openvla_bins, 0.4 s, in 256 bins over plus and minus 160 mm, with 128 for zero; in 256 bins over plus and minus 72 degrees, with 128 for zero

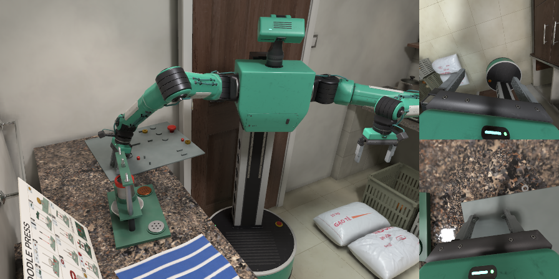R -410 121 1408, -31 91 28, -55 -41 72, 68. L 620 73 1227, -4 88 48, -100 0 -8, 110. Base. Camera 814, 3 -88 -47

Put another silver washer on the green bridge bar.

116 135 114 128 128 128 134 128 128 128 128 128 128 255 128 128 128
